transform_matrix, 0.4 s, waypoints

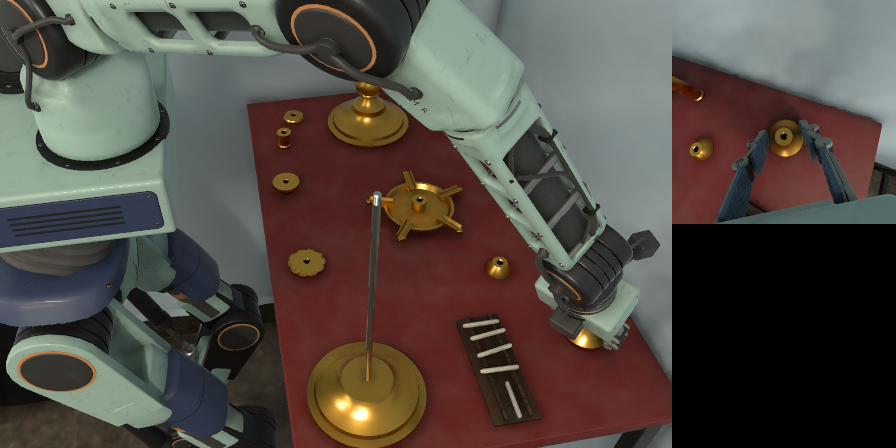R 612 -191 745, 40 29 -87, 59 -81 0, 53. Base. Camera 193 -650 1466, 12 69 -71, 99 -17 0
matrix: 0.700 0.590 0.403 0.612 0.512 -0.807 0.294 -0.191 0.499 0.000 -0.867 0.745; gripper: 0.053
base: 0.000 0.000 0.000

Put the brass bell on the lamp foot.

matrix: 0.732 0.562 0.384 0.557 0.498 -0.827 0.261 -0.200 0.465 0.000 -0.885 0.872; gripper: 0.042
